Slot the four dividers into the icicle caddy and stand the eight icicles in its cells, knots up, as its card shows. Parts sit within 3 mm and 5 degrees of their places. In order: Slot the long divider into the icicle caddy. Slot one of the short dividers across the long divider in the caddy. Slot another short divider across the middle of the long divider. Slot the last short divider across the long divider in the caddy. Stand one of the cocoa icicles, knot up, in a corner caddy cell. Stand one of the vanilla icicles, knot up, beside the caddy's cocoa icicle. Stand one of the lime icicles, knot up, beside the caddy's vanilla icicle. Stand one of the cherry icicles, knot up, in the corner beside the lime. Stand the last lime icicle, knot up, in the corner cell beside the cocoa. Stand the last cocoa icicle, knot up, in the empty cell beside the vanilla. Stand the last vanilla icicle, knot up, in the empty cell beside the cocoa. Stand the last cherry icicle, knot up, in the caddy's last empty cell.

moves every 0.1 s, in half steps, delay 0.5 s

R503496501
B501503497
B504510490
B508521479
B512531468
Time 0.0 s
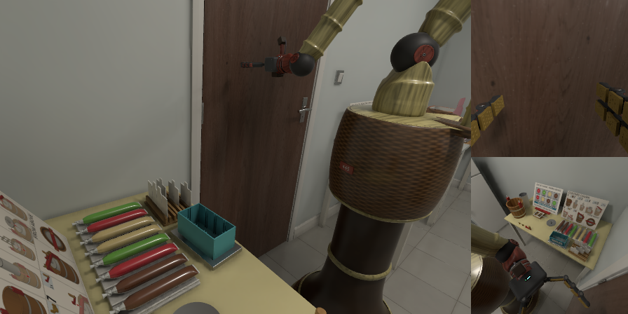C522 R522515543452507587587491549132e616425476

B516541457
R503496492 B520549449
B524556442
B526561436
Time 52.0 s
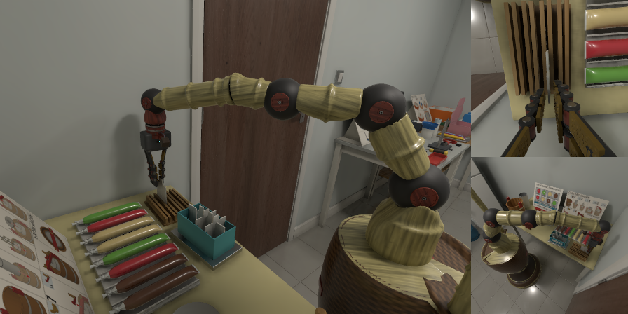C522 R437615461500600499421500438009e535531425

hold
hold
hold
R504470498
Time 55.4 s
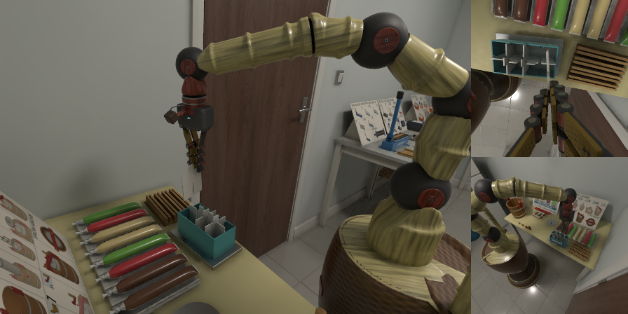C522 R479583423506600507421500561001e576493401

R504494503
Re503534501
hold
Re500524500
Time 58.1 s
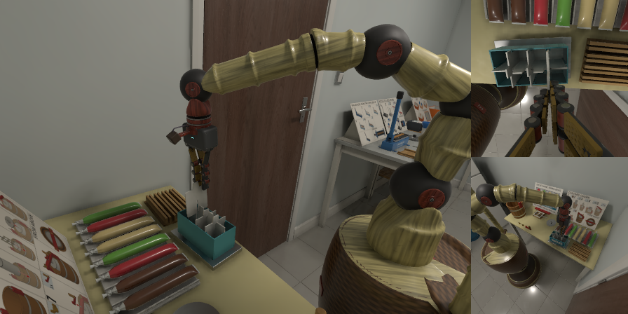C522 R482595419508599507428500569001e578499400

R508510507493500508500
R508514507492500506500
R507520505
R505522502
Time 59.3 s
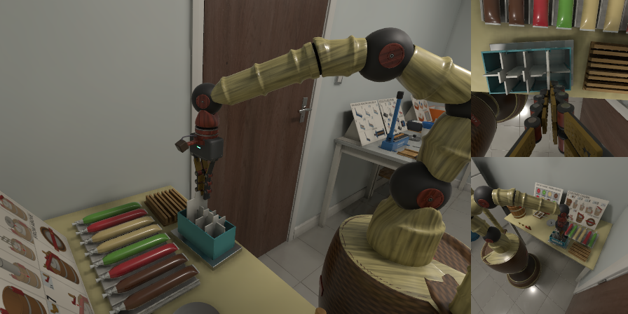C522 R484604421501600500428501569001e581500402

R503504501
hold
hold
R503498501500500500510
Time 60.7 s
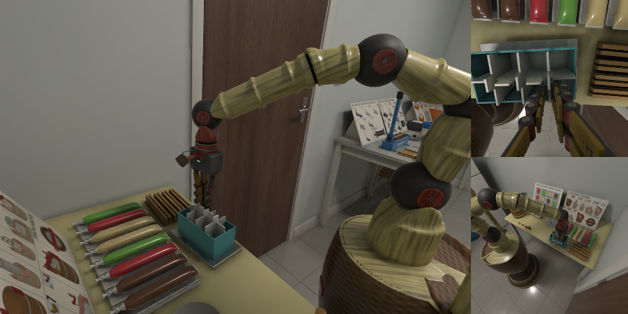C522 R484614421500600500428501569013e578503402

R492418464504502503500
R479442434507504505500
R470478410508504507500
R465504395509504509500
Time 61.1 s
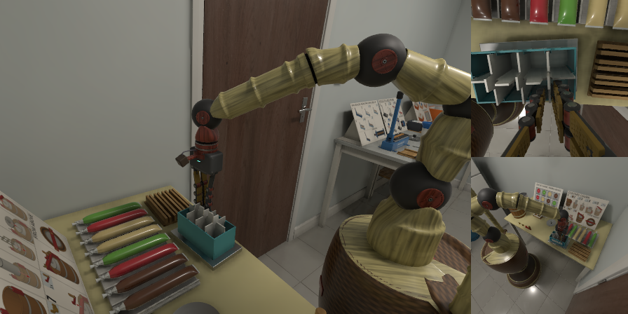C522 R484613421501600500428501569013e578503402

R464510393509504509500
R466514397509504509500
R466518398509504509500
R467528400509504509500
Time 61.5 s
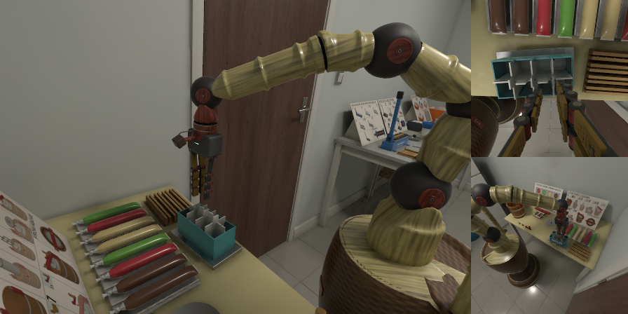C522 R482598414498600502429497570026e582498399

R468534402509504509500
R469542404507504510500
R468544407507504510500
R471544412507504510500
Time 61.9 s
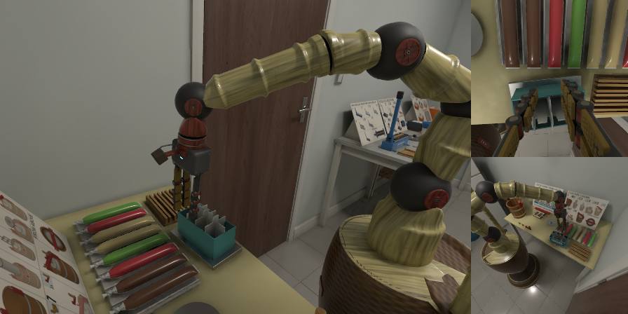C522 R474600392493599510431488572037e579499392

R474540419506502508500
R480532436505502506500
R487522455503502505500
R494510478
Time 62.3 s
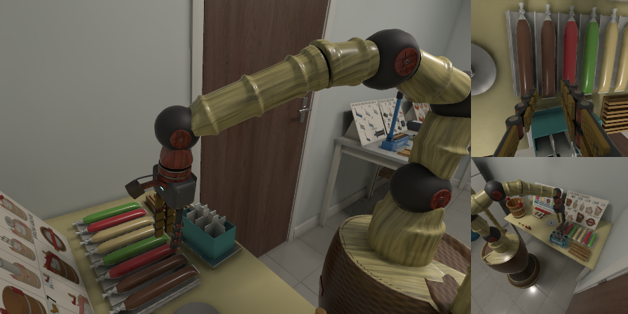C522 R467607372488598517435479573037e572503383

hold
hold
hold
hold
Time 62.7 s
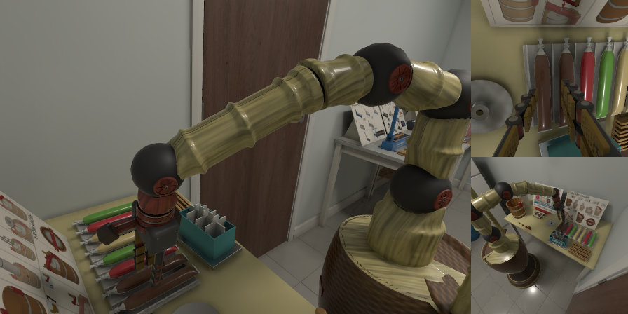C522 R461616355484596523437472573037e564510374

R503512505
R501528511
R500542513
R497542512
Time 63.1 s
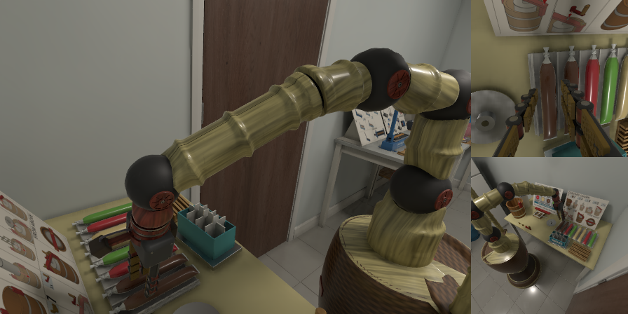C522 R460618353482596523438471573037e563511372

R496536511
R498524510
R501510506
Re503538501
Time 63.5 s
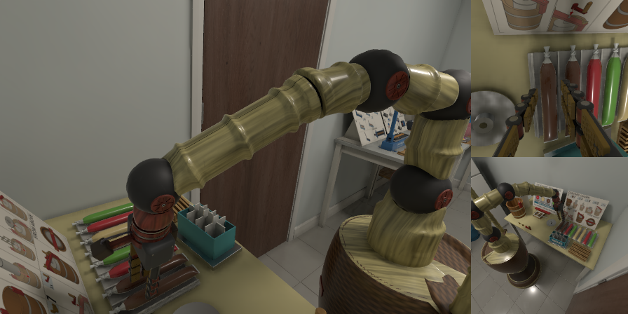C522 R460621353482596523438471573037e563512372

Re503536501
R503496501500500500463
Re497530499
hold
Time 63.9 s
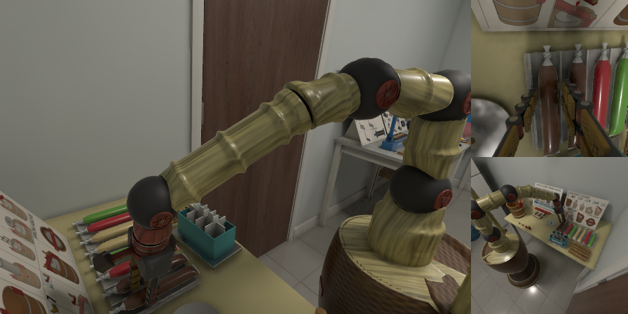C522 R459629355482596523438471573037e560516372

hold
Re495518498
Re495518498
Re495518498
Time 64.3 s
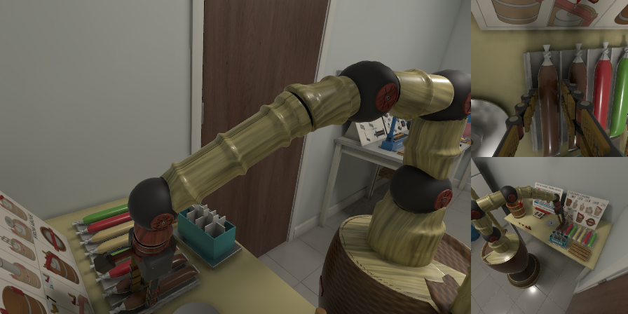C522 R459629356482596523438471573037e560517372

Re495518498
Re495518498
Re495518498
Re495518498
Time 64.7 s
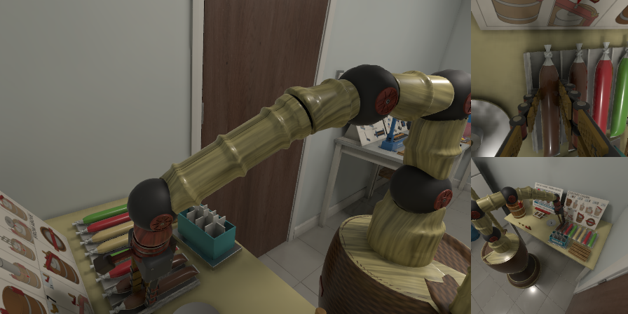C522 R459629356483596523438471573030e561518372

Re495518498
Re495518498
Re495518498
Re495518498
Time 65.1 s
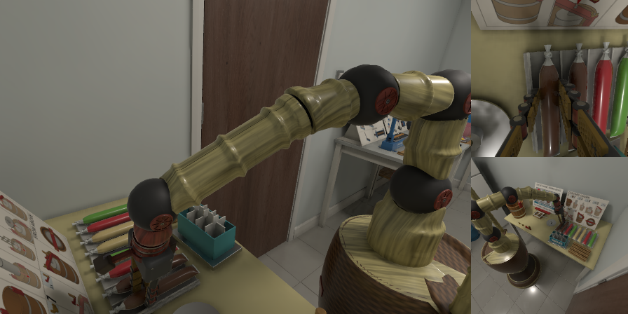C522 R459629356483596523438471573029e561518372

Re495518498
R501494502
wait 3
R504470503
R504440505499498503500
R499410512492496506500
R497402521483492506500
R491404531473490509500
R486414536468488511500
R487422537465488510500
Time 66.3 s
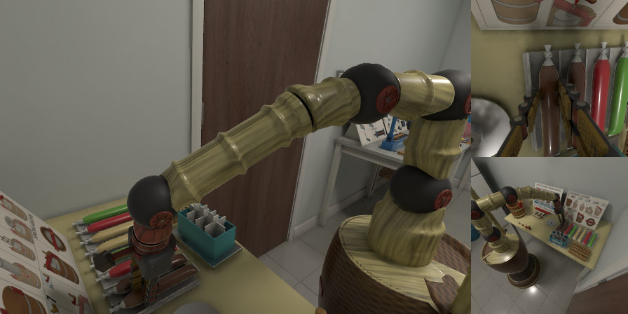C522 R459626356482596523438471573029e561518373

R486422536467488509500
R486422536468488511500
R488424535468488511500
R492424539466488512500
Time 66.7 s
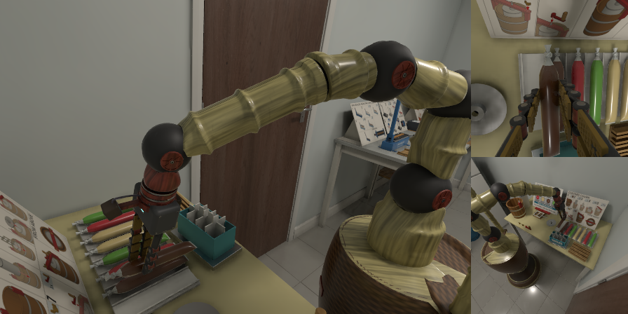C522 R458608360475597509436477573029e569508379

R495426545467490514500
R499430549468490516500
R505434551467492518500
R511438555468494520500
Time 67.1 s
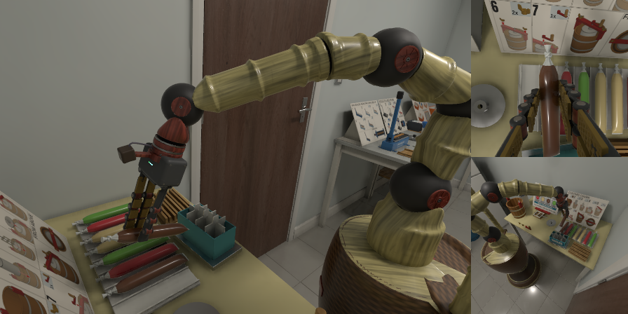C522 R454594367468593484431489571029e577502388

R515440559468496522500
R520444564468496522500
R522448565469496524500
R522450565469496524500
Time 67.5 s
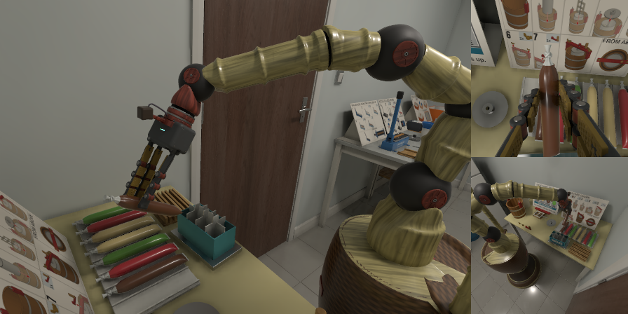C522 R453579375461583460426498567029e582499396

R522450565469498524500
R524454564469498524500
R529462564469498524500
R536484565472496525500
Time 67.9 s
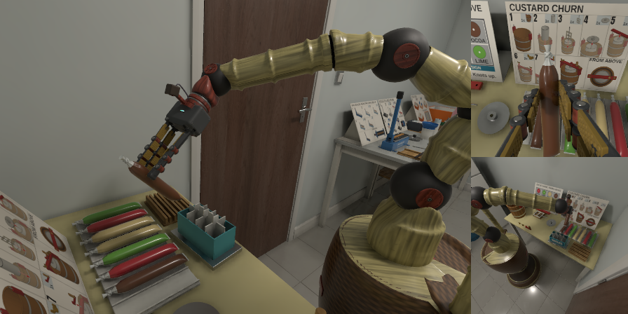C522 R456568387451565442424501565029e588500401

R543506566472496525500
R548532563472496525500
R551552560472496525500
R544570545478496519500
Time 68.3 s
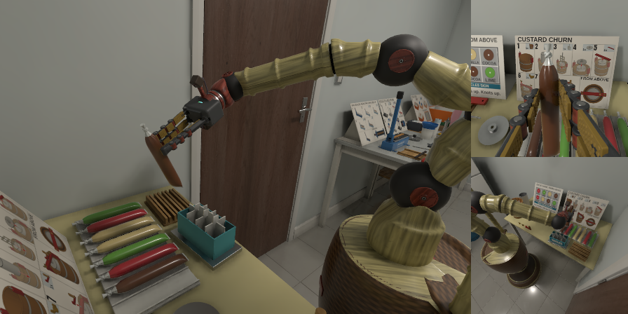C522 R460559400442542430423502564029e592502406

R529580528486498511500
R514570511
R506554499
R505526496500500500500
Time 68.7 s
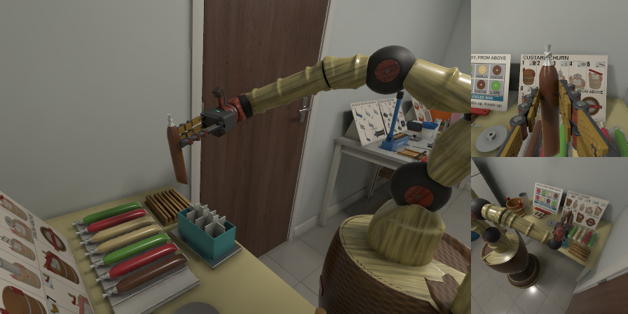C522 R468561414439517423422500562029e592508412

Re464458526
Re466454526
R502498499
hold
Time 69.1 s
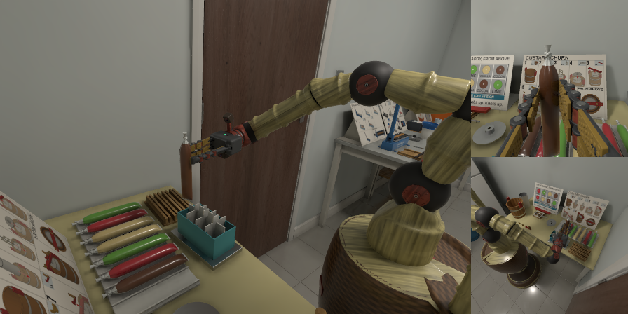C522 R473576420438505421421499562029e587517419

R502502499
R504508498
R504516498
R504520498
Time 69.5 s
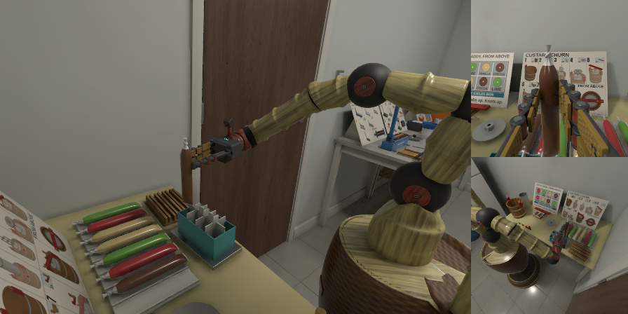C522 R474578419438505421421499562029e586518420

R502524499500506500500
R504526498500514500500
R505530496501522502500
R505532493501530502500
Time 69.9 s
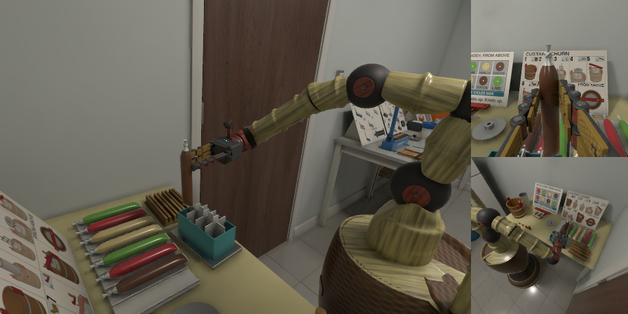C522 R474580419438505421421500562029e586518420

R507540492501538502500
R507542492501540502500
R505542493500536500500
R504538494500526500500
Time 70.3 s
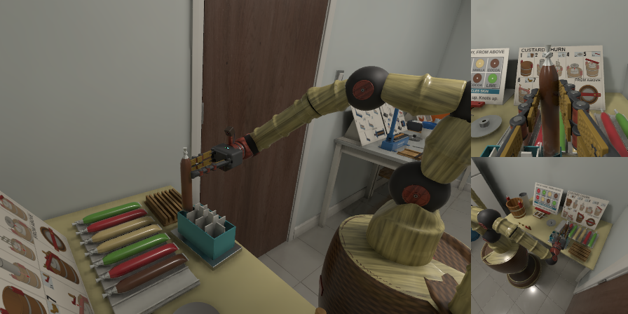C522 R474586419434505425425499566029e586520420

R504528498500518500500
R503514501
R503500501
Re452456530
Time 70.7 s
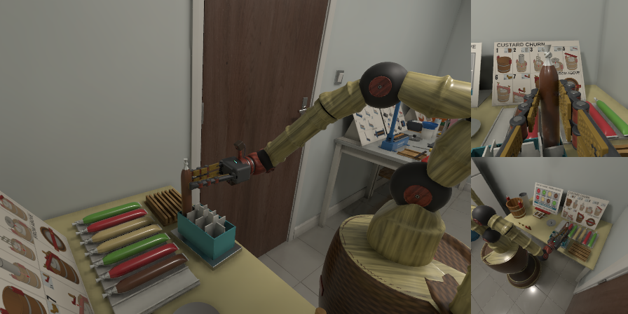C522 R475594418417504445445498583029e592517414

Re452456530
hold
hold
R501502502
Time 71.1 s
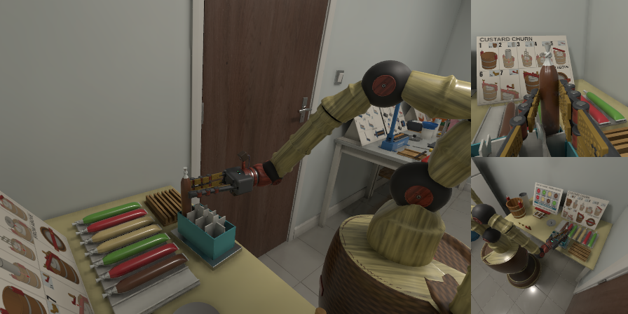C522 R475600417411505454454498589029e592516412

R498508501
R498512501
R500508500
R503504501
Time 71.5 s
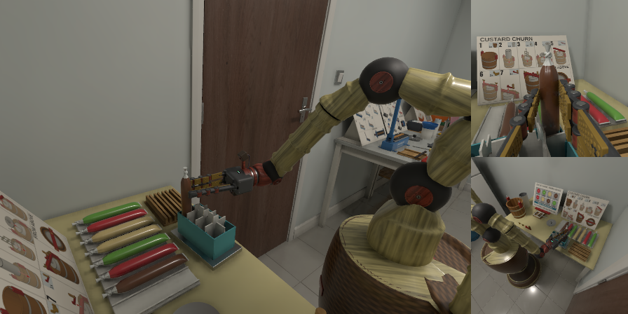C522 R475599417411505454454498589029e591514413

R503504501
hold
hold
R502500499500500500510
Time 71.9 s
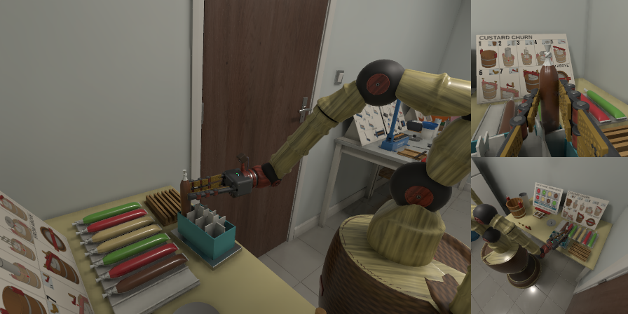C522 R474602417411505454454499589029e589515414

R502500499500500500505
hold
hold
hold
hold
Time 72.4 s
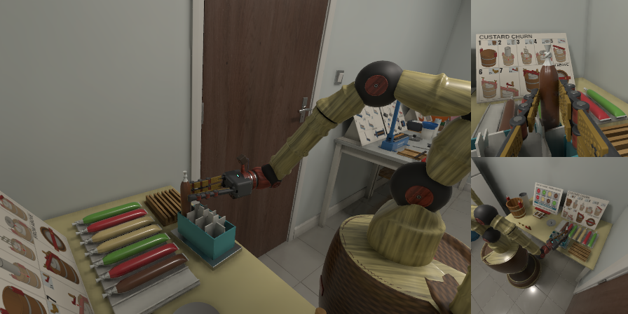C522 R475603417411504454454499589029e589516415

hold
hold
hold
hold
hold
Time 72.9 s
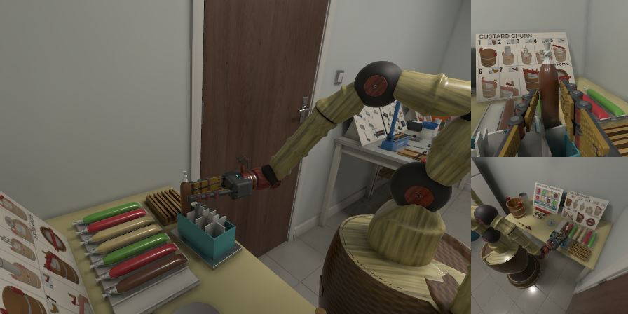C522 R474603417411505454454499589034e589516415

hold
R516480506502498499503
R528460513505498496500
R525424515508496489500
R512400507514492482500
R502384504517488481500
R496390502518488478500
R484410494518490473500
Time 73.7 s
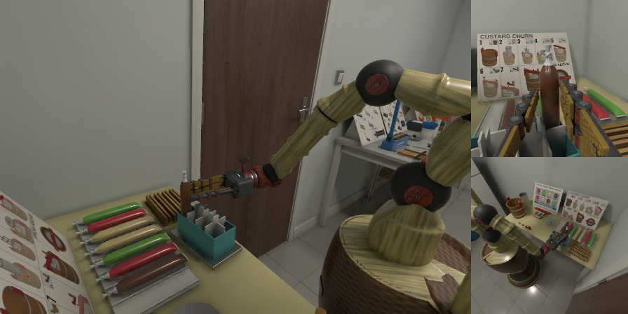C522 R476601418412505453453498588034e589516414

R473434486521490470500
R462466481522490467500
R454488478520492468500
R450500475520494468500
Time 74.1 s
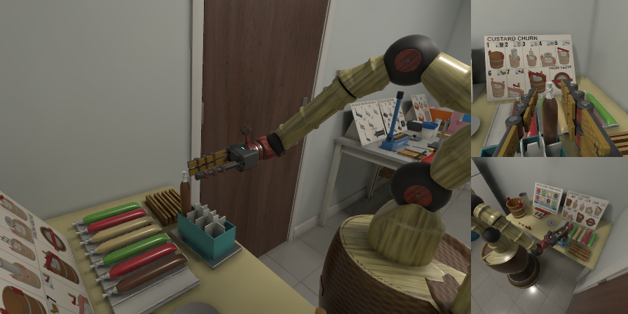C522 R478582419416520450448496585037e600502409

R452498474521494470500
R454496473521494470500
R455498475521494470500
R453506476524494471500
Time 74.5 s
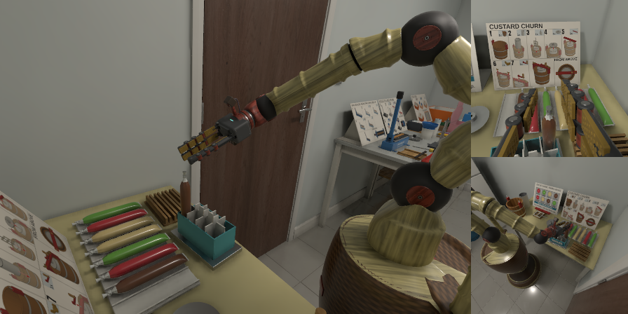C522 R472572417426544449441496581037e602491405

R450514475524496471500
R450528471524498473500
R450538471528500475500
R452554470532502478500
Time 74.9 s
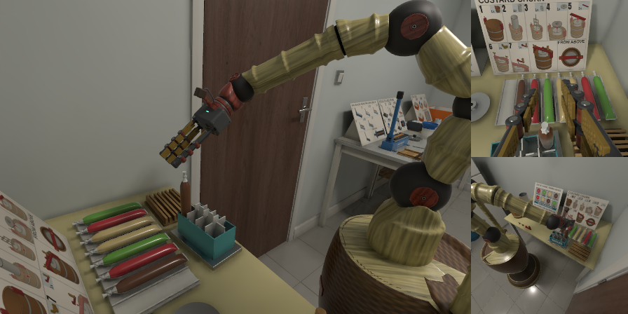C522 R462573411441566454437498578037e593486406

R453564472533504482500
R453576472535506485500
R454582473536506487500
R456586473536506487500
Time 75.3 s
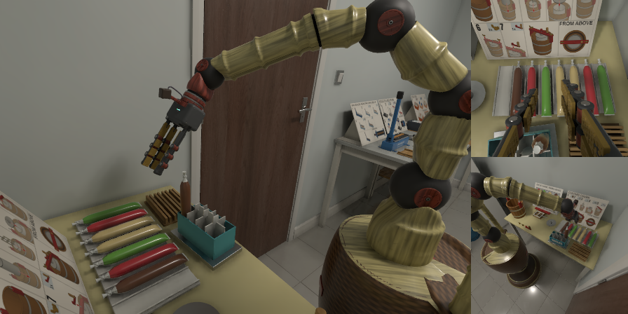C522 R451577406458584465435498576037e579485405

R456586473536506487500
R456582474535506490500
R462576476531506491500
R472560483525506492500
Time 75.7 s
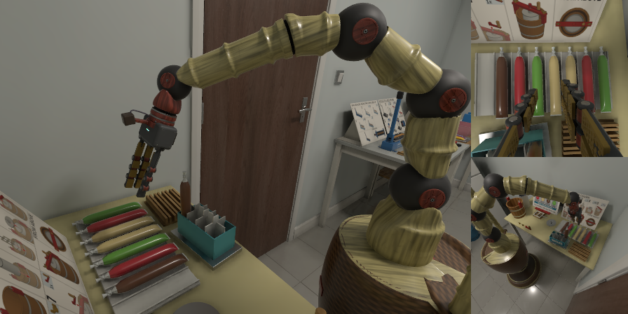C522 R441591400469594487436489576037e564490400

R481542489518504496500
R491518495511502499500
hold
hold
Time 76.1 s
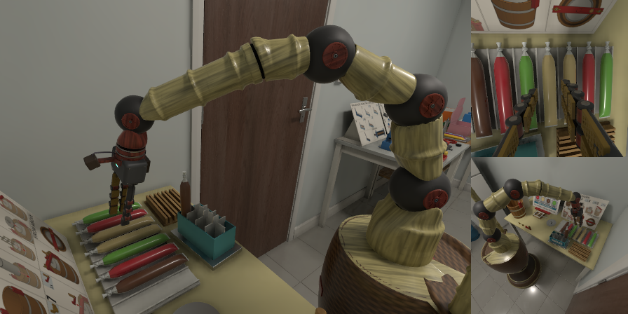C522 R431609394478597512437477574037e547502392

hold
Re484506499
hold
hold
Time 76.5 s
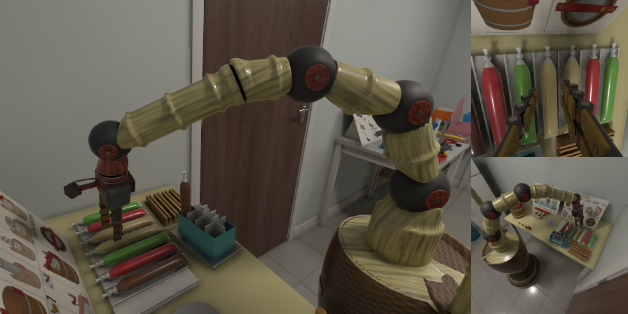C522 R427617392482596524438470573037e538512386

hold
hold
hold
R504496503
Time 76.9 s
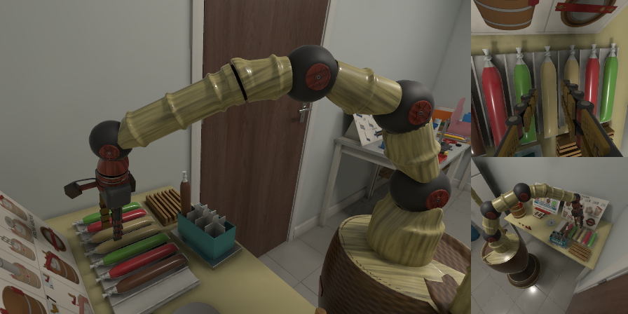C522 R427617392482595524438470573037e538511386

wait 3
R498512505
R494530512499500498500
R494546514
R494546514
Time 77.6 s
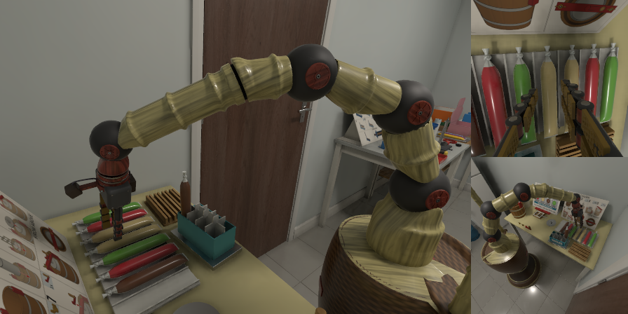C522 R428617392482595524438470573037e538511386

R496538511
R497526508
R498512505
hold
hold
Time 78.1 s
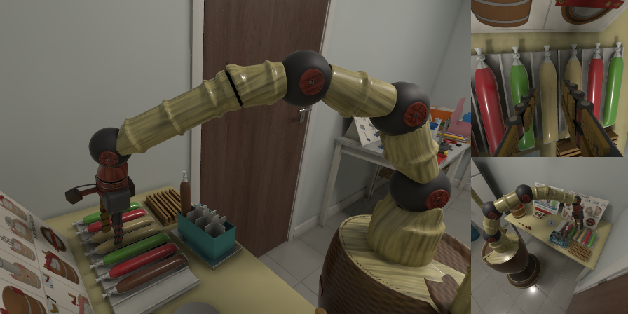C522 R426622394483596523438471573037e535515386

R503494501498500501463
R503496501
hold
hold
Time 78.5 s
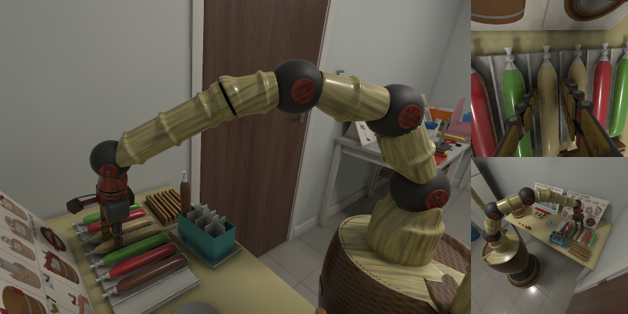C522 R425629395483596523438471573037e533518387

hold
hold
hold
hold
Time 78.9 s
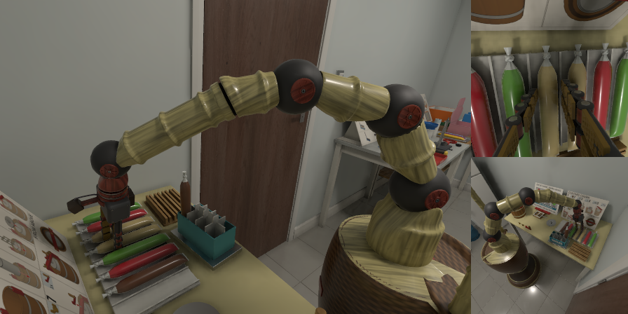C522 R425629395483596523438471573037e533518387

hold
hold
hold
hold
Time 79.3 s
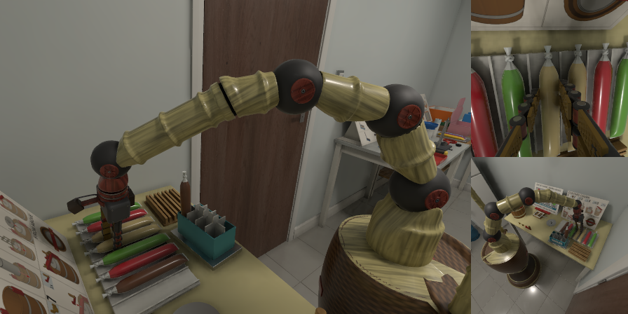C522 R425629395483596523438472573030e533518387

R504470500501500502500
R506440499502500504500
R512408497493498508500
R522398494483496511500
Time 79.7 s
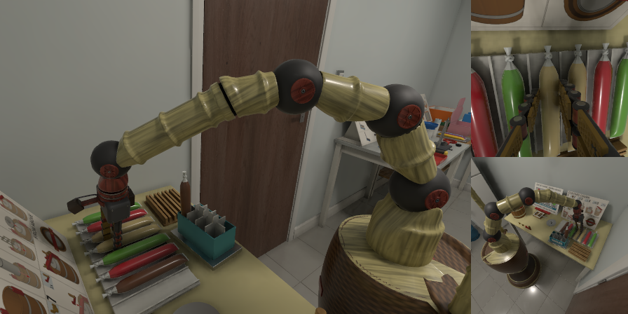C522 R425629395483596523438472573029e533518387

R529400495473494513500
R532408493468492511500
R531416491464492513500
R530416492464492513500
R534416492464494513500
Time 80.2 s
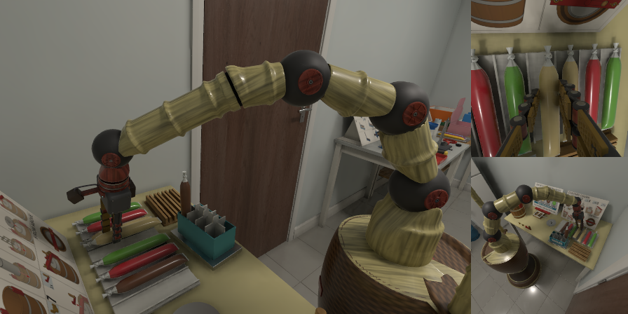C522 R426620395480596522438470573029e537512388

R534416492462492514500
R536418496462492514500
R538422501463492516500
R543428506467492518500
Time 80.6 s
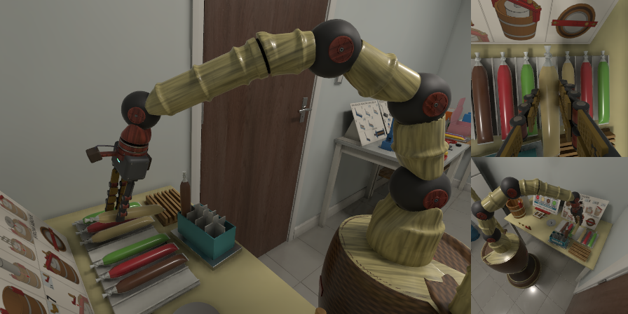C522 R432602393470595501437480575029e551498393

R546434509468492520500
R551438513468492522500
R553444517469492524500
R554446520470494526500
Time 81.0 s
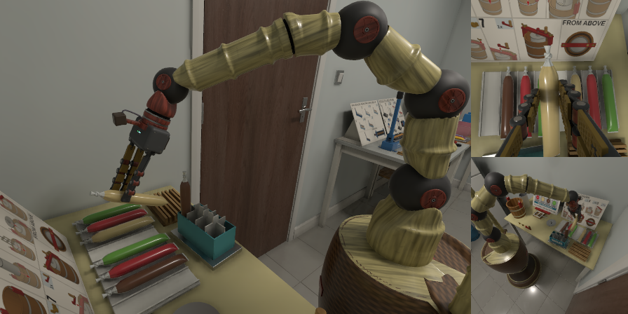C522 R438586391461589476435492576029e564489399

R555448522470494526500
R555448522470494526500
R556452524470492526500
R557458526472492525500
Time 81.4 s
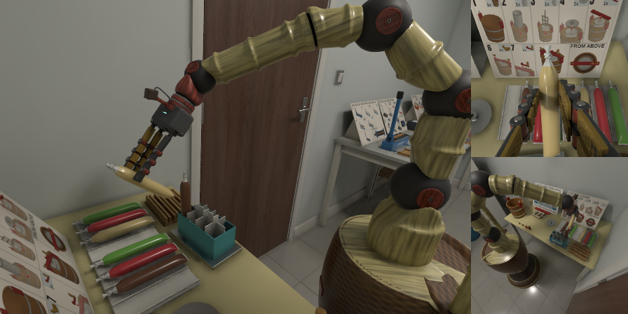C522 R447573392451575455432500573029e577485403

R557468530472492525500
R559488536471492527500
R560510542471492527500
R559536549473492526500
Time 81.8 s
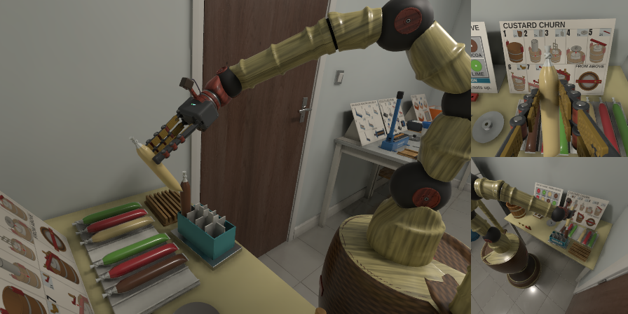C522 R457563396441554440429502570029e589484405

R558554552474492524500
R544572541480494519500
R529580524487496511500
R515572508494496505500
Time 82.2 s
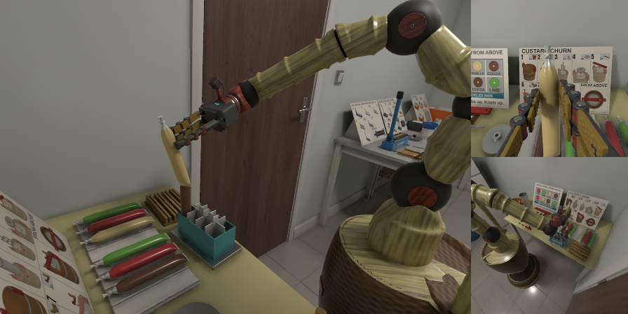C522 R469557402437530428425502567029e594486408

R507554501
R502526499
hold
hold
